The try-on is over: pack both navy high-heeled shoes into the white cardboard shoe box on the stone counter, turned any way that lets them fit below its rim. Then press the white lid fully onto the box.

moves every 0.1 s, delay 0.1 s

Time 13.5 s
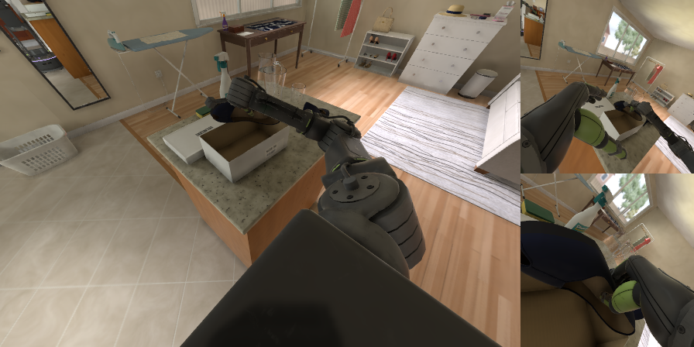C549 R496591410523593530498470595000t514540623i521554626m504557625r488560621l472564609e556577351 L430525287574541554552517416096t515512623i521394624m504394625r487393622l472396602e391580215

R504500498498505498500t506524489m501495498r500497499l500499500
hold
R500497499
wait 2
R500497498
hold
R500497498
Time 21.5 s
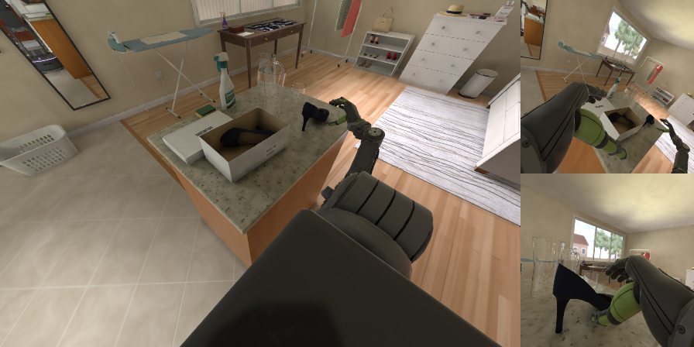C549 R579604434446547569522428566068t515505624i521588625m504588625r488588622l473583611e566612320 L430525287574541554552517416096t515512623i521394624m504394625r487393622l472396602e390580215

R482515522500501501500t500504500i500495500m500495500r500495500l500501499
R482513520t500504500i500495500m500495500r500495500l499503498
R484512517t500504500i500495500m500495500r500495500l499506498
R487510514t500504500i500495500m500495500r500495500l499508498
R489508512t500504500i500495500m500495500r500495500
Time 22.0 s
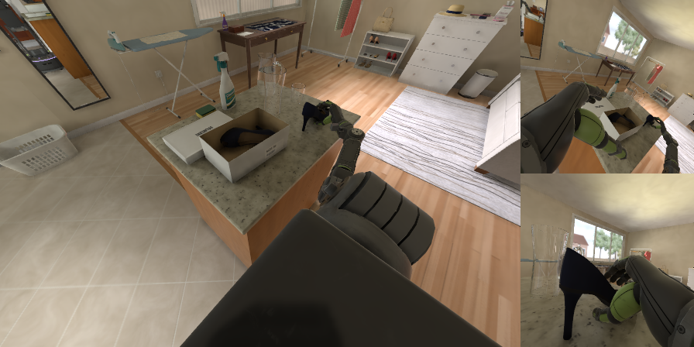C549 R572612444446547570523429566056t515510624i521581625m504581625r488581622l473585610e560609328 L430525287574541554552517416096t515512623i521394624m504394625r487393622l472396602e390580215

R491505509t500504500i500495500m500495500r500495500
Rt500504500i500495500m500495500r500495500
R499499500t500504500i500495500m500495500r500495500
Rt500504500i500495500m500495500r500495500
Rt500504500i500495500m500495500r500495500
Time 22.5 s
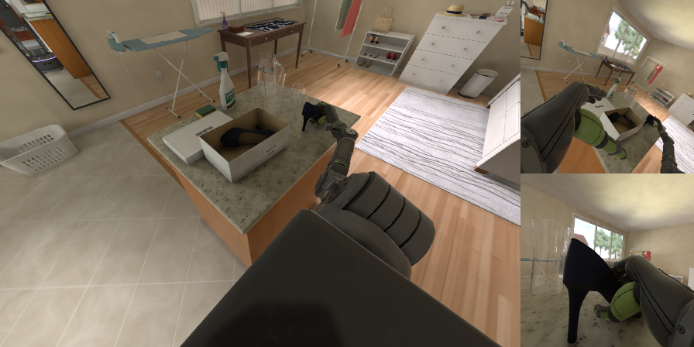C549 R569613447446547570523429566041t515516624i521572625m504573625r488573622l473590609e558607331 L430525287574541554552517416096t515512623i521394624m504394625r487393622l472396602e390580215

Rt500504500i500495500m500495500r500495500
Rt500504500i500495500m500495500r500495500
Rt500504500i500495500m500495500r500495500
Rt500504500i500495500m500495500r500495500
Rt500505500i500495500m500495500r500495500
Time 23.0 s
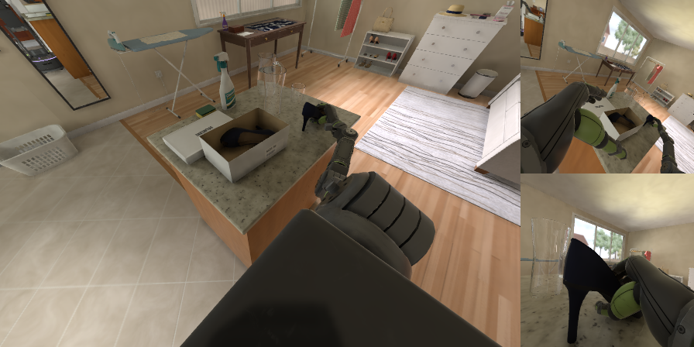C549 R569613447446547570523429566027t515522625i521564625m504565626r488565622l473590609e558607331 L430525287574541554552517416096t515512623i521394624m504394625r487393622l472396602e390580215

Rt500505500i500495500m500495500r500495500
Rt500505500i500495500m500494500r500495500
Rt500505500i500495500m500494500r500495500
Rt500505500i500494500m500494500r500495500
Rt500505500i500494500m500494500r500495500
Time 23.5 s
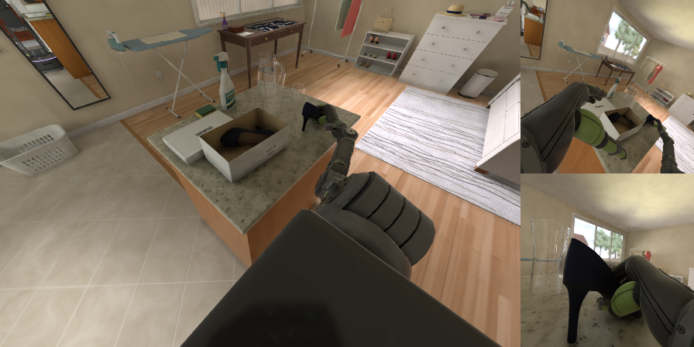C549 R569613447446547570523429566012t515529625i521557626m504556626r488558622l472590609e558607331 L430525287574541554552517416096t515512623i521394624m504394625r487393622l472396602e390580215

Rt500505500i500494500m500494500r500495500
Rt500505500i500497500r500495500
R500499498t500501499i500497499m500499499r500494500l500501500
Rt501512496i499491497m500497498r500494500
Rt503524491i499486494m500493496l500499500
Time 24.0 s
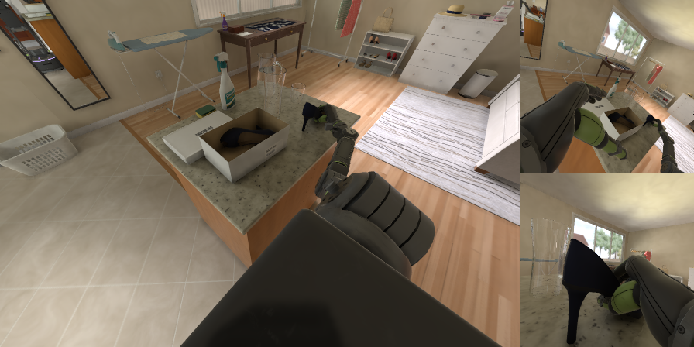C549 R570613447446547570523429566005t515533624i521553626m504553626r488550623l472590609e559607331 L430525287574541554552517416096t515512623i521394624m504394625r487393622l472396602e390580215

Rt504531486i498482491m501491495r501494497
Ri498483492r501493496
hold
R500492498r501495497
R500478496499499500500
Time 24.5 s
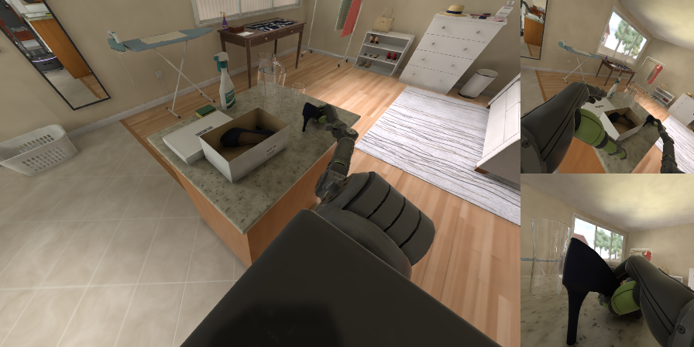C549 R569612446446548569522429566002t516534624i522552625m505551625r488548621l472586610e559607330 L430525287574541554552517416096t515512623i521394624m504394625r487393622l472396602e390580215

R497466497497496499500
R489462499495492497500r500498499
R479463501492487495500
R469464502489484493500
R464463500487484491500
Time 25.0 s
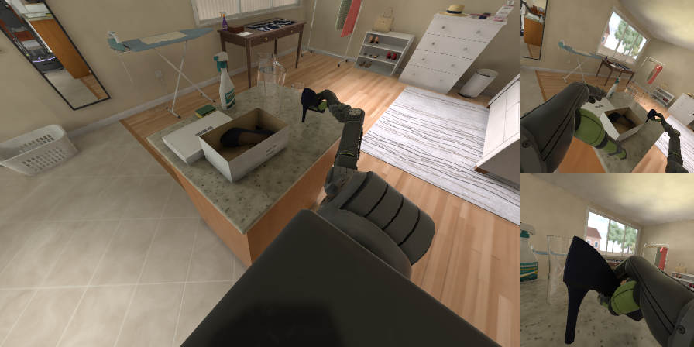C549 R559596446439560552504437577002t516534624i522552625m505551624r488548621l472586610e566600334 L430525287574541554552517416096t515512623i521394624m504394625r487393622l472396602e390580215

R462463495486484490500
R462462489486486488500
R462464483485488486500
R463467478485489485500
R463469474485491484500
